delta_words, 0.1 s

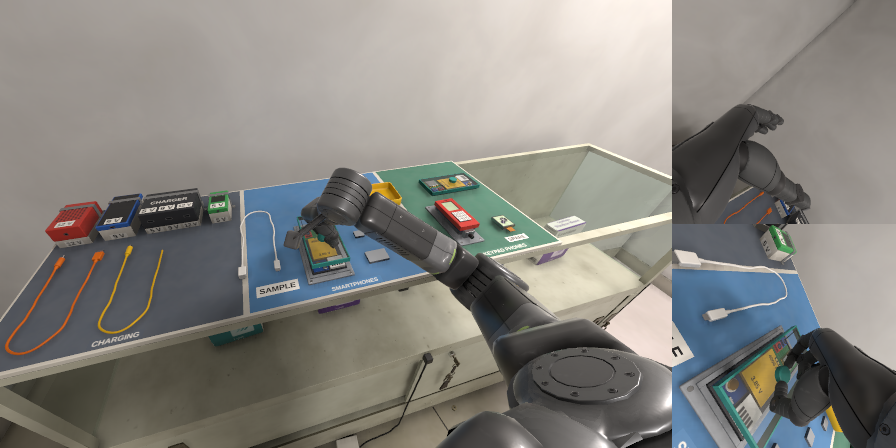R -25 425 478, 20 96 22, -64 -4 77, 10, tips 18 29 106, 18 64 108, 6 45 63, -10 42 56, -22 42 51. L -565 94 59, 9 1 100, 100 4 -9, 96, tips 15 12 123, 21 -106 124, 4 -106 125, -13 -107 122, -28 -104 102. Base. Head -32 39. Camera 470, 0 63 78, 100 0 0

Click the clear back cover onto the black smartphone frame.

R left 1 down 7 cw 1 tipright 1 close 10t500504498i501493497m500500500r499500501l500500500 L right 0 tipaway 0 B500500500 E500500
